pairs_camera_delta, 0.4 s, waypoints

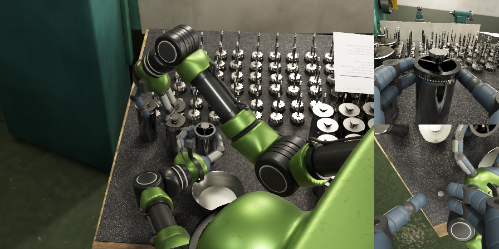R -80 -25 1421, 2 74 68, 90 28 -33, 26, tips 0 -22 146, 12 21 146, -12 21 146. L 45 30 1526, 30 -64 71, 95 19 -23, 52, tips 0 35 146, 12 -35 147, -12 -34 147. Camera 1157, -1 -73 -68

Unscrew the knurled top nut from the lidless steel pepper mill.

R: position x=+0 y=+0 z=+0 rotation rx=+0.0 ry=-0.7 rz=+0.0 grip=+1 thumb thumb_x=+0 thumb_y=+0 thumb_z=+0 index index_x=+0 index_y=+0 index_z=+0 middle middle_x=+0 middle_y=+0 middle_z=+0 | L: position x=+0 y=+0 z=+0 rotation rx=-0.7 ry=+0.1 rz=+0.0 grip=-22 thumb thumb_x=+0 thumb_y=-27 thumb_z=-8 index index_x=+0 index_y=+20 index_z=-5 middle middle_x=+0 middle_y=+22 middle_z=-5
